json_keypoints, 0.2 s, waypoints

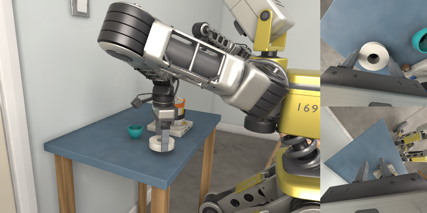R 320 -280 182, 0 0 -100, -93 37 0, 32. L 310 128 29, 0 0 -100, 59 -81 0, 78. Base. Camera 45 754 333, 39 -88 -27, -91 -41 4
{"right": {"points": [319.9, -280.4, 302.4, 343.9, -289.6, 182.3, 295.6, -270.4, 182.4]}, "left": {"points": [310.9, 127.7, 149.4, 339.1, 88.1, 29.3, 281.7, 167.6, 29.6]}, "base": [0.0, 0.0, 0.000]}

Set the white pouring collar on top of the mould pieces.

{"right": {"points": [319.7, -280.4, 302.4, 343.7, -289.7, 182.4, 295.4, -270.5, 182.5]}, "left": {"points": [311.5, 124.2, 182.3, 336.8, 88.5, 62.2, 285.4, 159.9, 62.4]}, "base": [-0.2, 0.0, 0.000]}
